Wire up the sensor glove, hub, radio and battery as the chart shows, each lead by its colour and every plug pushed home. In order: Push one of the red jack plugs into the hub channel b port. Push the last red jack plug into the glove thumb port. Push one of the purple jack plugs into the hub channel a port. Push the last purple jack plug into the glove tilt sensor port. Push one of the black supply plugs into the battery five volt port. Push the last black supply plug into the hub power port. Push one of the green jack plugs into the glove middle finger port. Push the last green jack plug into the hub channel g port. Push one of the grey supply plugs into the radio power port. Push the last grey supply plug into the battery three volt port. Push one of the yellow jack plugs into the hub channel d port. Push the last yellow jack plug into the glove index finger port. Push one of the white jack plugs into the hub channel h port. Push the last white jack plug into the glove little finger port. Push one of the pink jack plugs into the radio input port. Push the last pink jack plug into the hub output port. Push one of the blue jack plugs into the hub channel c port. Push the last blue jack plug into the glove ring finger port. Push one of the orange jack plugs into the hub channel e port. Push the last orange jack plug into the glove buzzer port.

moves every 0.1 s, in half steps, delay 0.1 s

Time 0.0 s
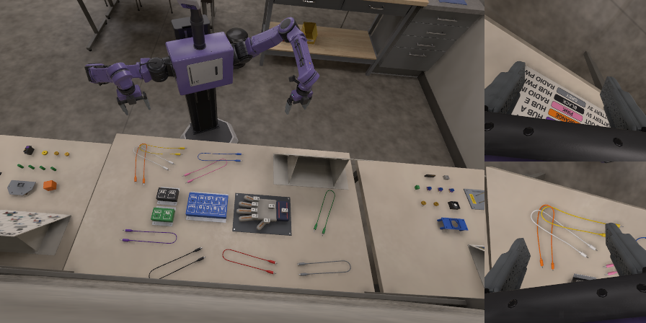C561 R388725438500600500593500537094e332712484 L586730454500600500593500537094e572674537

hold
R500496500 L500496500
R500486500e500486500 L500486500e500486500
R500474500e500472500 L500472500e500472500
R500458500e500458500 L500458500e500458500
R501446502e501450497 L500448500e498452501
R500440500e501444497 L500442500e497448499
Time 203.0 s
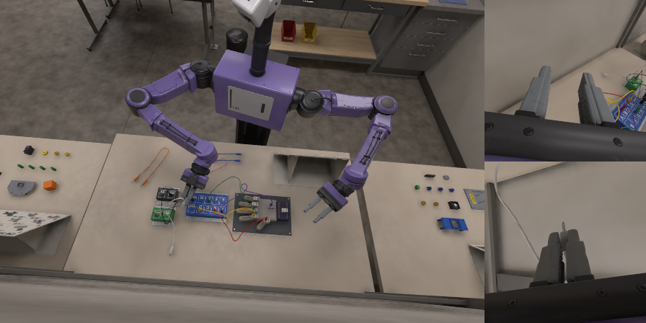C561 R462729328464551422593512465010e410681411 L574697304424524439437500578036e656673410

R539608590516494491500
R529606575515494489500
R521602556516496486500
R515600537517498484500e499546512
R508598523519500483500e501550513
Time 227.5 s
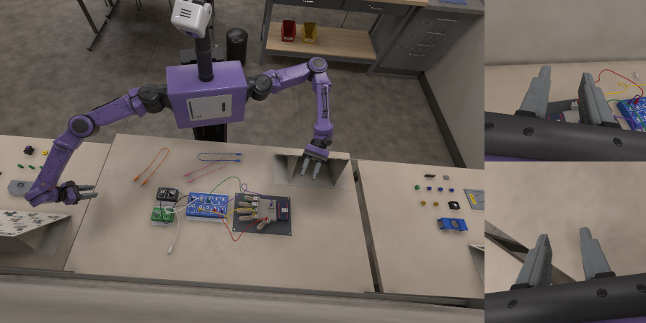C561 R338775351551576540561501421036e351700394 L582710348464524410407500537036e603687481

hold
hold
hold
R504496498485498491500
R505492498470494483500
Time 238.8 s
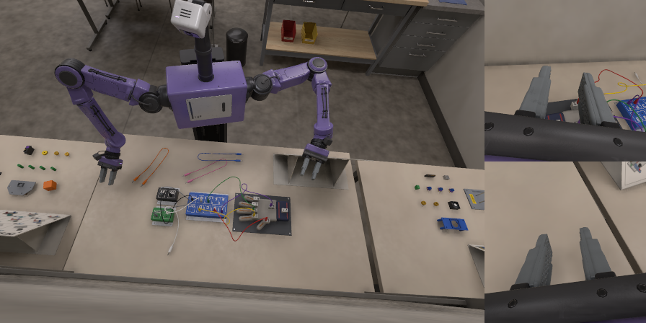C561 R349774361475555421404498529036e348666429 L582710348464524410407500537036e603687481

hold
hold
hold
R503488492482492504500
R509474487464482508500
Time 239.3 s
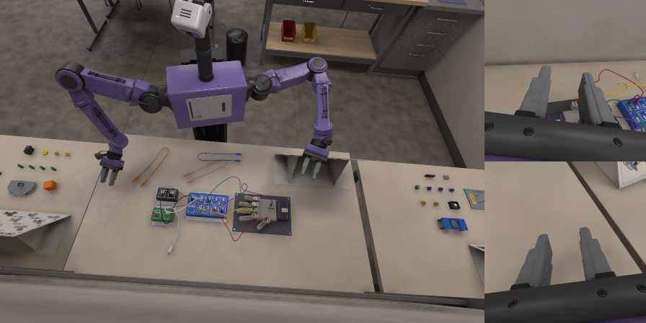C561 R349775361474552419405500531036e347668429 L582710348464524410407500537036e603687481

R518456481450476507500
R527440477448476506500
R536418468446476507500e494518501
R546400462446478507500
R555382456446478507500
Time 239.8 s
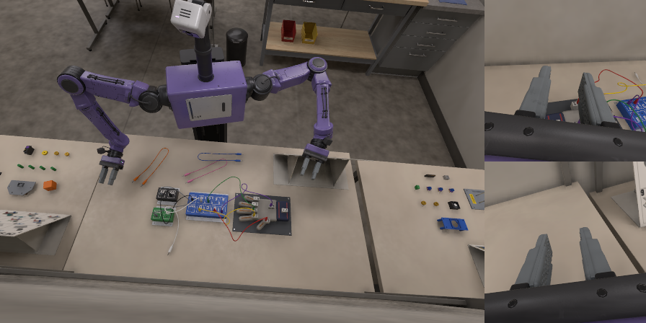C561 R356759354489513401401503511036e345673430 L582710348464524410407500537036e603687481

R560370453448482506500
R565368449453484504500
R569376445459488501500e501500513
R575394438465490500500e496512495
R581414432471494498500
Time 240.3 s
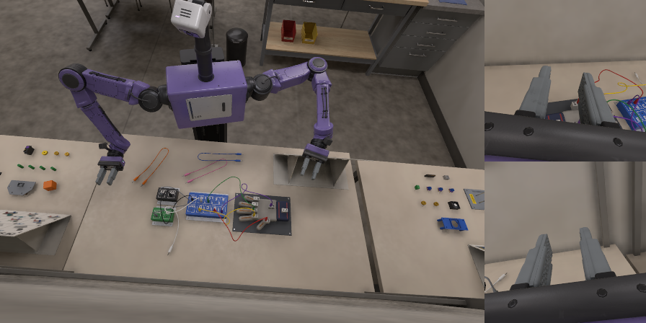C561 R369734344500481402400502500036e345673433 L582710348464524410407500537036e603687481

R590440422479498496500
R598464416489502494500
R606484408498506495500
R610496404506508493500
R613502401514508492500
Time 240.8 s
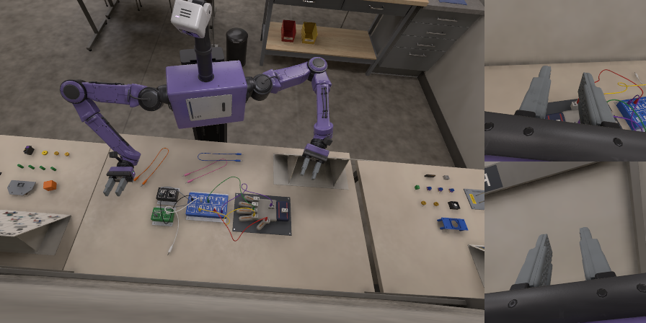C561 R390723325498469405400506500036e343690419 L582710348464524410407500537036e603687481

R614506402520510491500
R612508403526512490500
R610512404533512490500e559572383
R606520408542512490500e572562388
R599532413548512489500e582552395
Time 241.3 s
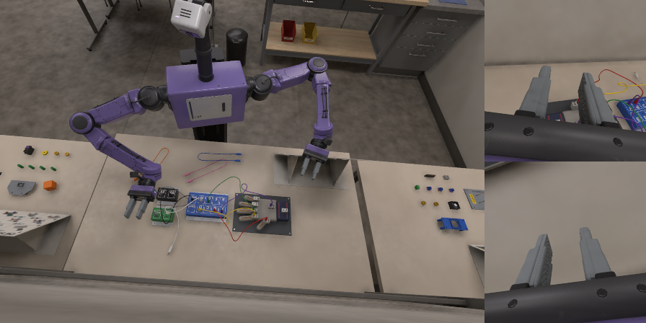C561 R415725302487487402401512511036e354708392 L582710348464524410407500537036e603687481

R588550427552512490500e583540407
R574572440555512491500e581532422
R556598459556510492500e570528442
R540618473558508493500e560526458
R525634487558506493500e548528474
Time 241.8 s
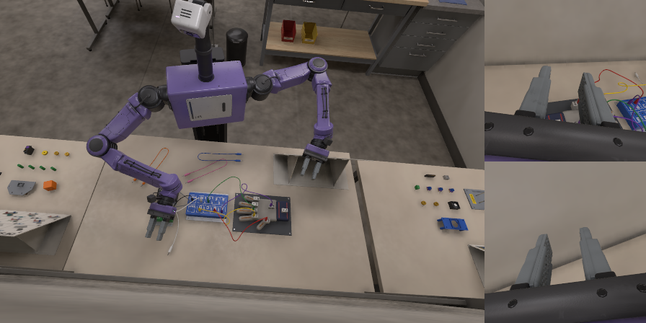C561 R433740288478527406404511526036e371716375 L582711348464524410407500537036e603687481

R517642494561506494500e546528479
R511636500559504495500e543526483
R510620502556502497500e539522485
R506588504539500498500
R503558503521500497500
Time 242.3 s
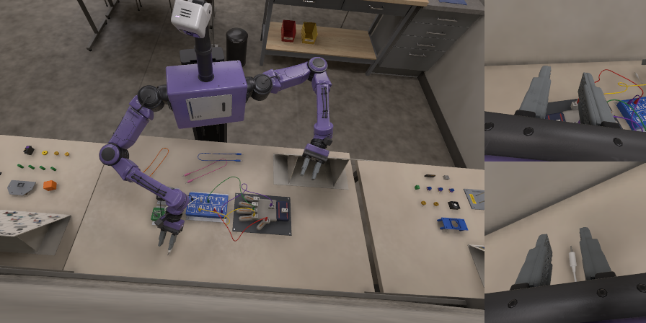C561 R436770286476566429406501533036e381722371 L582711348464524410407500537036e603687481

R501528502
hold
hold
R500500500
hold
R499504498500500500488
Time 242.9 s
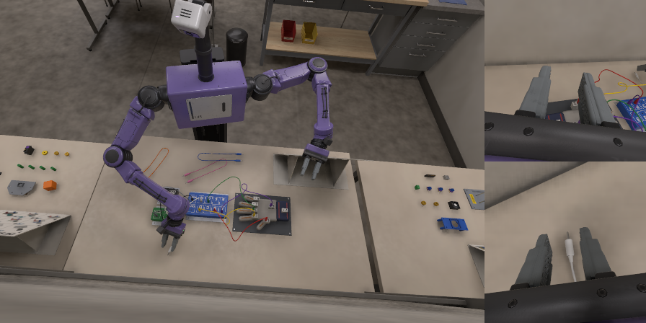C561 R437775287477570433406500533036e382723371 L582711348464524410407500537036e603687481

R499526498498500501500
R499550498
R499562498498502501500
R499554498
R500534500
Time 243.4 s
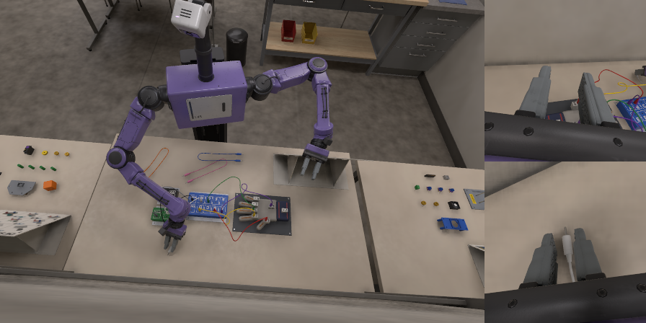C561 R436785286476569432406500534024e384727372 L582710348464524410407500537036e603687481

hold
hold
hold
R500502500502500499476
hold
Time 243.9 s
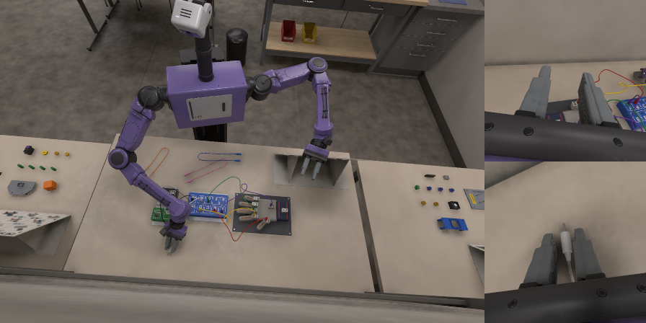C561 R436787286476569432406500534010e385727372 L582710348464524410407500537036e603687481

hold
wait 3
R498492501
R500480500501498502500
R502454499502494504500
R503432501502486510500e482472495
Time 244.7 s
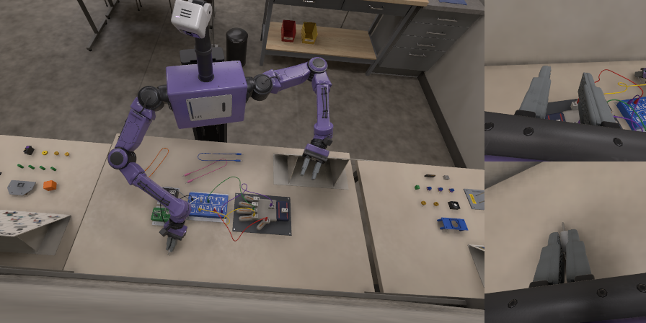C561 R437783286476570432405499532010e384726372 L582711348464524410407500537036e603687481

R506408504508472518500e475460494
R511394506512458527500
R516384506515446537500
R517382508516436541500
R520384511516430545500
